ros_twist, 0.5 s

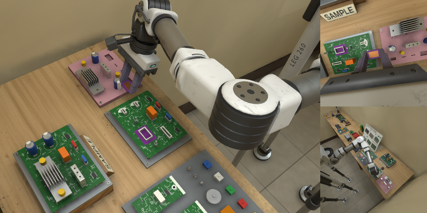R 562 -389 76, 33 -2 -95, -4 -100 0, 35. Base. Camera 902 83 758, -42 -42 -80, -77 64 7

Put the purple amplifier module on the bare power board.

twist: {linear: {x: 0.064, y: 0.209, z: -0.009}, angular: {x: 0.00, y: 0.00, z: 0.00}}
gripper: {position: 0.023}
cmd_vel: {linear: {x: 0.000, y: 0.000}, angular: {z: 0.000}}
